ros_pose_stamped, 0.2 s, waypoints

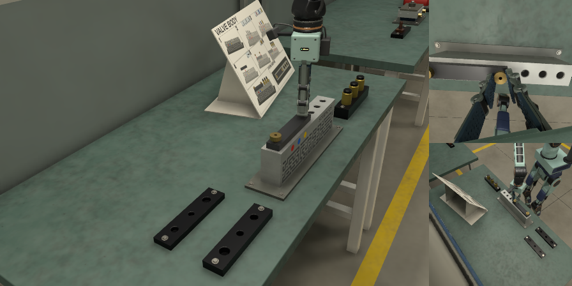R 494 273 982, -1 0 -100, 53 -85 0, 23. Base. Camera -36 1015 1410, 66 -56 -51, -67 -74 -5
pose: {position: {x: 0.4940, y: 0.2733, z: 0.9821}, orientation: {x: -0.962, y: -0.273, z: 0.005, w: 0.001}}
gripper: {position: 0.0232}
base: {forward: 0.0000, left: 0.0000, turn_left: 0.000}

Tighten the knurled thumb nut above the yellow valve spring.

pose: {position: {x: 0.4935, y: 0.2746, z: 0.9842}, orientation: {x: -0.999, y: -0.037, z: 0.004, w: 0.002}}
gripper: {position: 0.0137}
base: {forward: 0.0001, left: 0.0001, turn_left: 0.000}
